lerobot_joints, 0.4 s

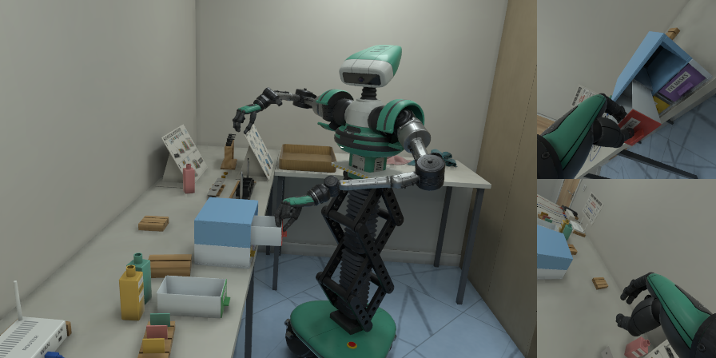R joints 81 103 -70 134 67 -46 38, 435 -336 365, 34 3 -94, 94 9 34, 26, tips 15 27 124, 23 67 125, 7 67 125, -10 40 66, -22 39 59. L joints 45 60 -65 105 13 -33 41, 565 225 133, 47 11 -88, -80 47 -36, 0, tips 15 -40 124, 23 -52 125, 7 -55 125, -10 -43 56, -22 -42 51. Torso joints 383. Base. Camera 1341 1364 719, -51 -81 -29, -85 52 4
{"right_j1.pos": 80.6, "right_j2.pos": 102.8, "right_j3.pos": -69.6, "right_j4.pos": 133.8, "right_j5.pos": 67.3, "right_j6.pos": -46.3, "right_j7.pos": 37.8, "right_grip.pos": 27, "right_thumb_x.pos": 15.3, "right_thumb_y.pos": 26.5, "right_thumb_z.pos": 124.1, "right_index_x.pos": 23.4, "right_index_y.pos": 67.3, "right_index_z.pos": 125.5, "right_middle_x.pos": 6.5, "right_middle_y.pos": 67.5, "right_middle_z.pos": 125.1, "right_ring_x.pos": -9.7, "right_ring_y.pos": 40.2, "right_ring_z.pos": 66.1, "right_little_x.pos": -21.6, "right_little_y.pos": 38.7, "right_little_z.pos": 59.0, "left_j1.pos": 44.5, "left_j2.pos": 60.0, "left_j3.pos": -65.4, "left_j4.pos": 104.6, "left_j5.pos": 12.6, "left_j6.pos": -32.8, "left_j7.pos": 41.3, "left_grip.pos": 0, "left_thumb_x.pos": 14.9, "left_thumb_y.pos": -40.5, "left_thumb_z.pos": 124.4, "left_index_x.pos": 23.4, "left_index_y.pos": -51.9, "left_index_z.pos": 125.5, "left_middle_x.pos": 7.1, "left_middle_y.pos": -55.0, "left_middle_z.pos": 125.3, "left_ring_x.pos": -10.3, "left_ring_y.pos": -42.6, "left_ring_z.pos": 55.5, "left_little_x.pos": -21.9, "left_little_y.pos": -41.7, "left_little_z.pos": 50.8, "t1.pos": 383.4, "forward.pos": 0.0, "left.pos": 0.0, "turn_left.pos": 0.0}

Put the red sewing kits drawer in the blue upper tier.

{"right_j1.pos": 80.7, "right_j2.pos": 103.0, "right_j3.pos": -69.6, "right_j4.pos": 133.9, "right_j5.pos": 67.4, "right_j6.pos": -46.3, "right_j7.pos": 37.8, "right_grip.pos": 27, "right_thumb_x.pos": 15.5, "right_thumb_y.pos": 26.5, "right_thumb_z.pos": 124.1, "right_index_x.pos": 23.3, "right_index_y.pos": 67.4, "right_index_z.pos": 125.5, "right_middle_x.pos": 6.5, "right_middle_y.pos": 67.6, "right_middle_z.pos": 125.1, "right_ring_x.pos": -9.7, "right_ring_y.pos": 40.2, "right_ring_z.pos": 65.6, "right_little_x.pos": -21.4, "right_little_y.pos": 38.8, "right_little_z.pos": 59.1, "left_j1.pos": 50.0, "left_j2.pos": 51.3, "left_j3.pos": -67.5, "left_j4.pos": 94.3, "left_j5.pos": 17.4, "left_j6.pos": -30.7, "left_j7.pos": 34.6, "left_grip.pos": 0, "left_thumb_x.pos": 21.2, "left_thumb_y.pos": -62.5, "left_thumb_z.pos": 115.3, "left_index_x.pos": 20.6, "left_index_y.pos": -40.8, "left_index_z.pos": 120.6, "left_middle_x.pos": 4.8, "left_middle_y.pos": -43.0, "left_middle_z.pos": 118.8, "left_ring_x.pos": -10.4, "left_ring_y.pos": -42.9, "left_ring_z.pos": 55.2, "left_little_x.pos": -21.5, "left_little_y.pos": -41.7, "left_little_z.pos": 50.9, "t1.pos": 383.4, "forward.pos": 0.0, "left.pos": -0.1, "turn_left.pos": 0.0}
